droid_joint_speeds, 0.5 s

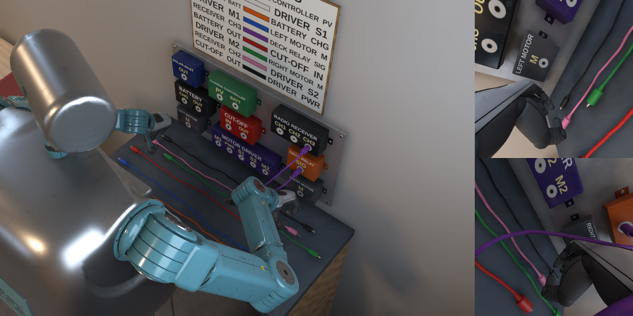R joints 36 27 -63 88 -1 -77 51, 501 -208 35, 3 -37 -93, 100 0 3, 10, tips 17 29 106, 18 64 107, 7 43 74. L joints 36 42 -62 91 5 -65 50, 501 306 36, 5 37 -93, -100 4 -4, 10, tips 17 -29 106, 17 -65 108, 7 -43 75. Torso joints 451. Base. Camera -295 -671 1308, 52 42 -74, 64 -77 0

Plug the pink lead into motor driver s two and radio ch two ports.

[0.00, -0.03, 0.00, -0.07, -0.02, 0.04, 0.02, 0.90, 0.000, 0.000, 0.000, 0.000, 0.000, 0.000, 0.000, 0.000, 0.000, -0.03, 0.03, 0.02, -0.09, 0.01, 0.09, 0.00, 0.90, 0.000, 0.000, 0.000, 0.000, 0.000, 0.000, 0.000, 0.000, 0.000, 0.000, 0.000, 0.000, 0.000]
